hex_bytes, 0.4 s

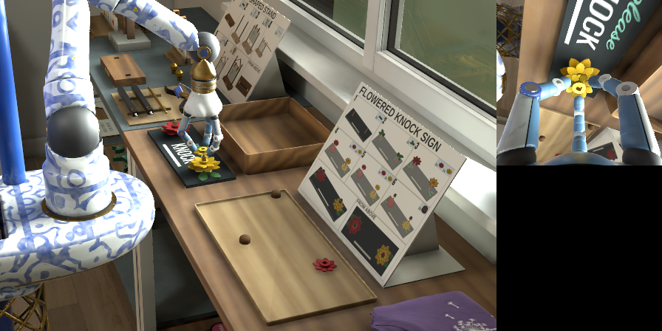R -96 852 1769, -2 100 0, 96 2 27, 33, tips 0 -23 146, 22 12 146, -21 12 146. Base. Camera 930, 1 46 89, 100 -2 0

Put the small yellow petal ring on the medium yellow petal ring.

7FC81488884E801804DFD800800800800800800800800800800800800
